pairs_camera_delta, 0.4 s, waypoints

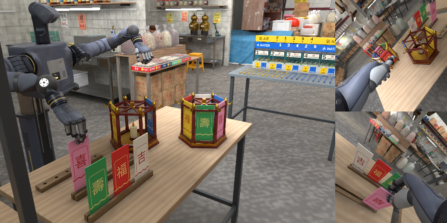R -318 100 987, 5 95 31, 83 13 -54, 0, tips 15 40 124, 23 54 125, 5 53 125, -9 40 61, -21 40 55. L -156 -279 1660, 1 94 34, -61 -26 74, 0, tips 64 -96 80, 22 -63 93, 5 -64 98, -12 -60 93, -30 -54 80. Base. Camera 652, -1 -94 -34

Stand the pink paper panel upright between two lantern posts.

R: position x=+12 y=-81 z=-7 rotation rx=+0.3 ry=-0.3 rz=-0.5 grip=+1 thumb thumb_x=+2 thumb_y=+15 thumb_z=-6 index index_x=-2 index_y=-8 index_z=-3 middle middle_x=+1 middle_y=-7 middle_z=-3 ring ring_x=-1 ring_y=+1 ring_z=-3 little little_x=+0 little_y=+1 little_z=-3 | L: position x=+0 y=+0 z=+0 rotation rx=-0.3 ry=+0.1 rz=-0.2 thumb thumb_x=+0 thumb_y=+0 thumb_z=+0 index index_x=+0 index_y=+0 index_z=+0 middle middle_x=+0 middle_y=+0 middle_z=+0 ring ring_x=+0 ring_y=+1 ring_z=-1 little little_x=+0 little_y=+1 little_z=+0 | base forward=+0 left=+0 turn_left=+0.0
